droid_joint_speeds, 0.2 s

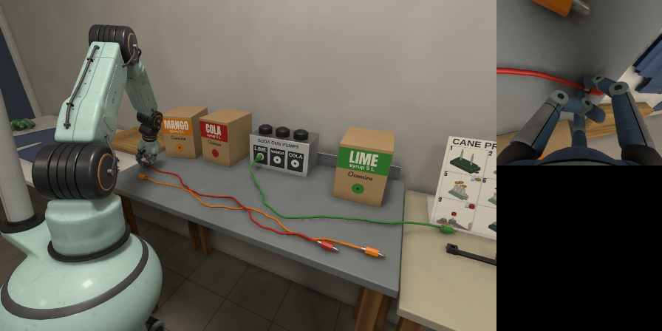R joints -33 40 100 29 23 -75, 432 367 17, 6 34 -94, 14 93 35, 25, tips 0 28 102, 14 8 146, -15 8 146. Torso joints 286. Base. Camera -274 -561 532, 78 45 -44, 49 -87 -2

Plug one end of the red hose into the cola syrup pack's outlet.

[-0.02, 0.04, -0.03, -0.01, -0.01, 0.02, 0.83, 0.000, 0.000, 0.000, 0.000, 0.000, 0.000, 0.000, 0.000, 0.000, 0.000, 0.000, 0.000, 0.00]
